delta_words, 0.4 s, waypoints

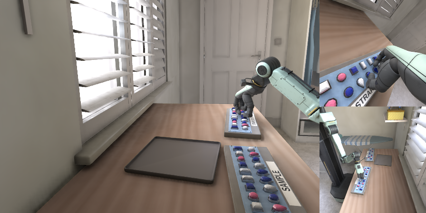R 375 297 1047, -1 100 0, -20 0 98, 14, tips 23 35 129, 23 83 130, 8 52 89, -13 49 80. Base. Camera 333, -1 22 97, 100 3 0

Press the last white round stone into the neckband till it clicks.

R right 23 up 30 away 1 tipaway 0 open 10t500493500i500501500m500500500r500500500 B500500500
